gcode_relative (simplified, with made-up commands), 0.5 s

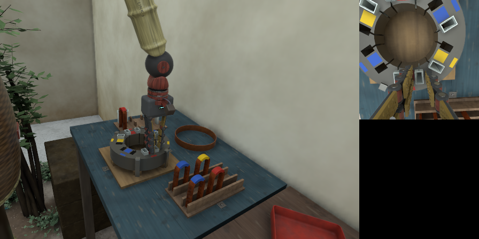R 574 -126 101, 1 0 -100, 100 0 1, 24. Base. Camera 245 -685 509, 55 72 -42, 82 -56 10

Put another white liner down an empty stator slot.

G91 G1 X8.3 Y20.6 Z41.3 A0.1 B0.0 C-0.3 S23.5
